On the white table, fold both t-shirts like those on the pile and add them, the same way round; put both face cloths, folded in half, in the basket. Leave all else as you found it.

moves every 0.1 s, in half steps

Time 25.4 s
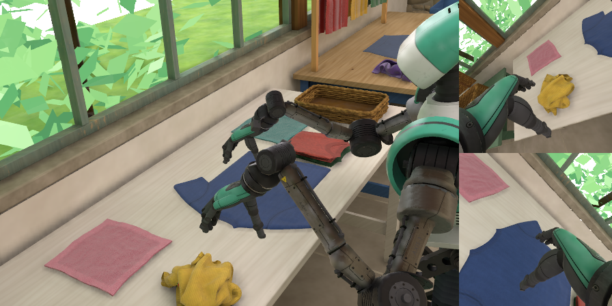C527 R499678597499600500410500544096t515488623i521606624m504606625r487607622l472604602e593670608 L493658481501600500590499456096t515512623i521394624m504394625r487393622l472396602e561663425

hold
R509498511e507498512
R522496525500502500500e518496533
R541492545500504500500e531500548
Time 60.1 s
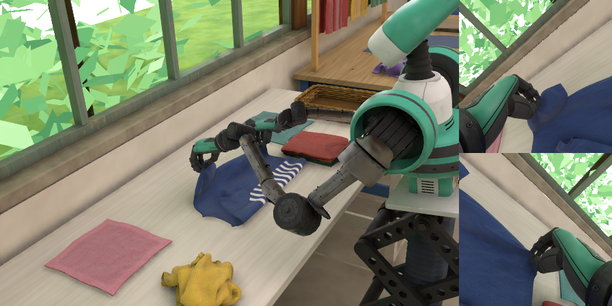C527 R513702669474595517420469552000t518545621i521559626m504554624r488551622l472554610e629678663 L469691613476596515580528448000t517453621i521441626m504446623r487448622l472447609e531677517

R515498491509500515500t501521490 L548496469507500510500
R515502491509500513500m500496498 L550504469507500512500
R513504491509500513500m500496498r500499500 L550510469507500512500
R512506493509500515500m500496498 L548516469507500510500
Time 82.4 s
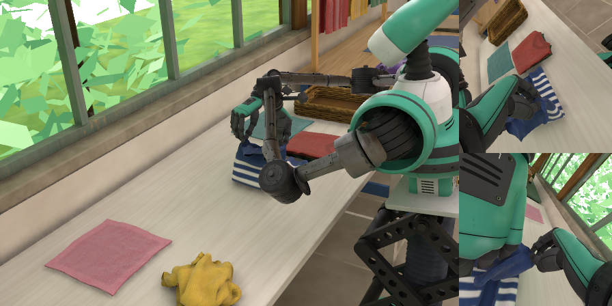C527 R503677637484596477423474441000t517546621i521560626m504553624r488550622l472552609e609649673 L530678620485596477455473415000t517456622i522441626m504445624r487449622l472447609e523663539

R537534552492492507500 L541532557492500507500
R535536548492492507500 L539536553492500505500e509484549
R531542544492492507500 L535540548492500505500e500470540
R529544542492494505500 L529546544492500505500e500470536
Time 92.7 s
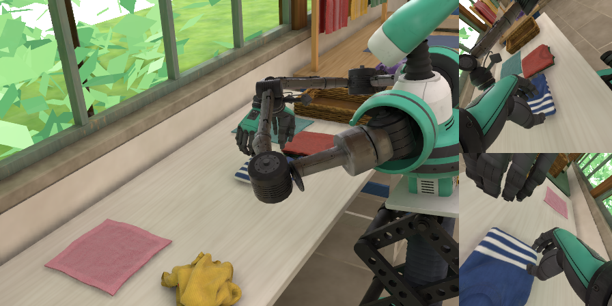C527 R510689638500600500437500423034t515522624i521572625m504572625r487572622l472574609e605647671 L532669607497600494460494409043t514482624i521424625m504424626r487423622l472421610e515643507

R501518450500490500500 L468480428502496498500t501506500i500495500m500495500r500495500l500495500
R501522452500490500500i500501500m500501500r500501500l500501500 L468482428502494498500t500502500i500498500m500498500r500498500l500498500
R503524458500492500500 L466484428t500505500i500495500m500495500r500495500l500495500
R504526466500492500500 L464484428502496498500t500502500i500498500m500498500r500498500l500499500
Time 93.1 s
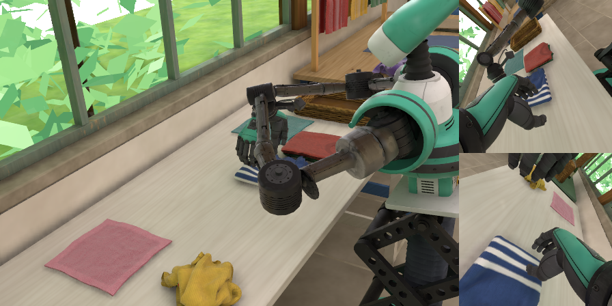C527 R510694627500600500443500418037t514521624i521573625m504573625r487573622l472575609e602650668 L524665591499600497463497407053t515487624i521419625m504419626r487418622l472416610e519640491

R504528474500494500500e496508494 L465486426502494498500t500505500i500495500m500495500r500495500l501498500e535470426
R505532482500496500500e498508496 L465488426t500502500i500498500m500498500r500498500e539466428
R505540488 L465488426502496500500t500505500i500495500m500495500r500495500l501497500
R504544492 L466490428502494498500t500502500i500498500m500498500r500498500l500497499
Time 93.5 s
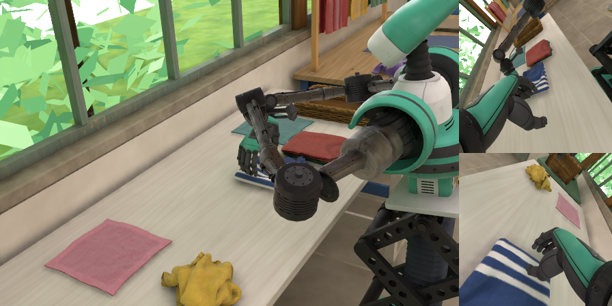C527 R511700623500600500445500416037t514521624i521573625m504573625r487573622l472575609e602652667 L516662576499600500466499406062t515491625i521414625m504415626r487414622l473413610e527634476

R504540494 L472494440t500504500i500496500m500496500r501496500l500497499
R502526496 L481496459i500498500l500497499
R500514498 L489498479500500500500
hold
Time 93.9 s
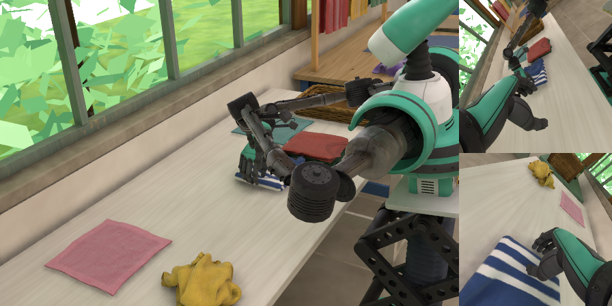C527 R511706622500600500445500416037t514521624i521573625m504573625r487573622l472575609e602655666 L512661566500600500468500405069t515495625i521411625m504411626r488410622l473410609e533630469

R500500502
hold
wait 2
R500502500
R500506498504500498500
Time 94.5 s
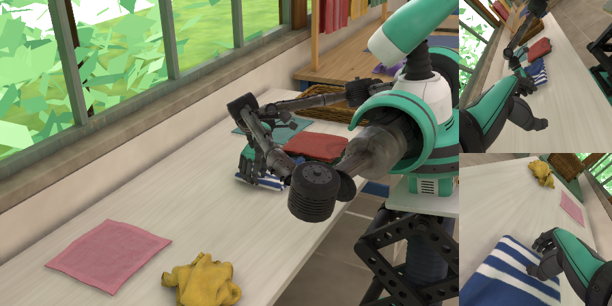C527 R511707622500600500445500416037t515521624i521573625m504573625r487573622l472575609e602655666 L512661566500600500469500405069t515495625i521411625m504411626r488410622l473408608e533630469

R500512498506498496500
R500512498508498495500
R500512500506500496500
R500508500504502498500
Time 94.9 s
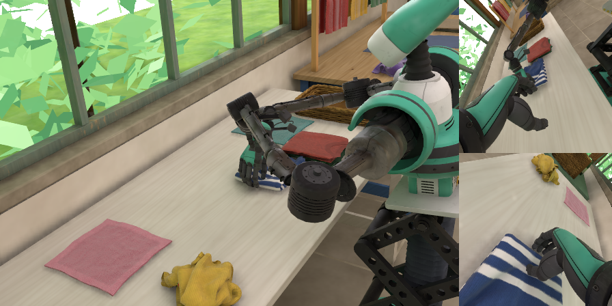C527 R511709622503600505446506416037t515521624i521573625m504573625r487573622l472575609e600655664 L512661566500600500469500405069t515495625i521411625m504411626r488410622l473408608e533630469

R500504500502500498500
hold
R500500500500500500500t501499500
R500500500
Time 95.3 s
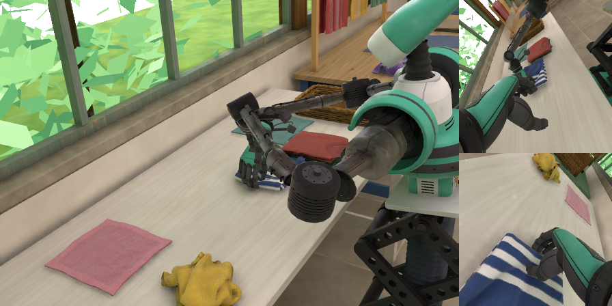C527 R511710622504600506446507416037t515521624i521573625m504573625r487573622l472575609e600654664 L512661566500600500469500405069t515495625i521411625m504411626r488410622l473408608e533630469

hold
hold
R500500500t500500501
R500502500
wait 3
R502502500
Rt500499499
R500502500
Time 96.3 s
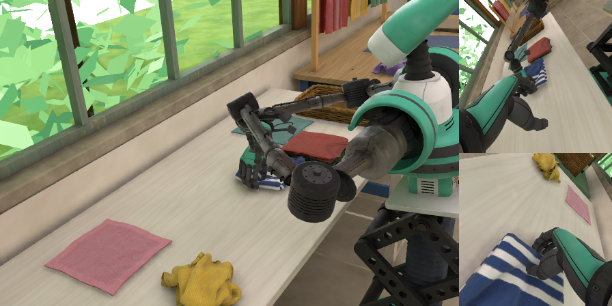C527 R511710622504600506446507416037t515521625i521573625m504573625r487573622l472575609e600655664 L512661566500600500469500405069t515495625i521411625m504411626r488410622l473408608e533630469

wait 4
R500502500
hold
Rt501500501
R502502500
hold
hold
hold
L500500500
Rt500502500r500497500l500497500
R502502502t500506499i500497500m500499500r500494500l500494500
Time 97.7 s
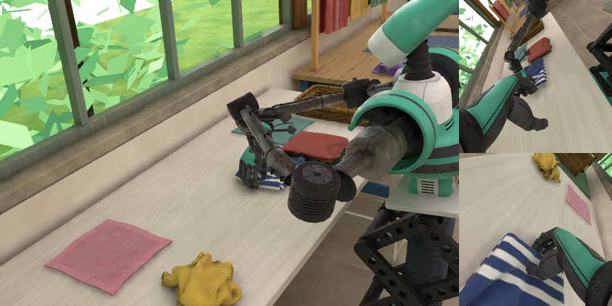C527 R511710622504600506446507416037t515521625i521573625m504573625r487573622l472575609e600655664 L512661566500600500469500405069t515495625i521411625m504411626r488410622l473408608e533630469

R504504504t500505500i500496500m500496500r500496500l500497500
R504504506t501506499i500497500m500498500r500497500l500497500
R504502506t502516496i500493498m500496499r500497500l500497500
R504502506t503527492i500487497m500493498 L500500500
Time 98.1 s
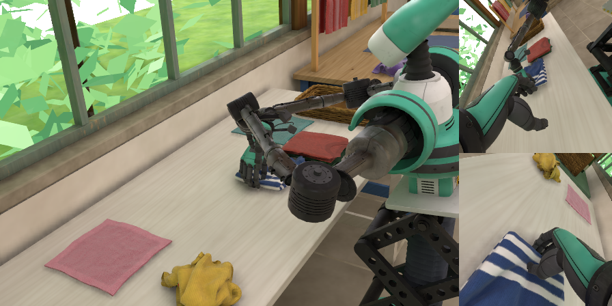C527 R512710623504600506446507416029t515525624i521569625m504570625r487568622l472570610e601655664 L512661566500600500469500405069t515495625i521411625m504411626r488410622l473408608e533630469

R504502504t503527490i500486496m500492497r500497500l500498500
R504502504i500490497m500493498r500497500l500497500
R504500504t501512495i499491497m500495499r500496500l500496500
R504500506i499490497m500496500
